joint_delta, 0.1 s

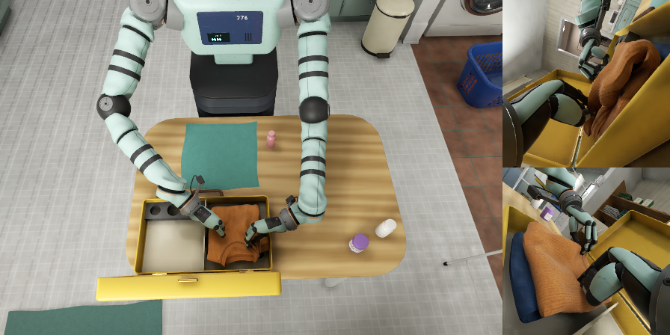R joints 64 36 -67 67 102 -13 -23, 645 -34 41, 27 39 -88, 63 62 47, 0, tips 18 36 68, 16 30 100, 5 36 62. L joints 61 12 -3 35 106 -68 -86, 683 49 58, 44 -44 -78, -7 85 -52, 0, tips 15 -37 102, 18 -50 106, 2 -47 104. Torso joints 237. Base. Camera 915 36 981, -46 2 -89, 3 100 1

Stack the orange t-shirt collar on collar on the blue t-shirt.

R497498502498501499495500t500501500i501497498m500500501 L492503482523473517528500t501479488i498521490m502508496 B500500500
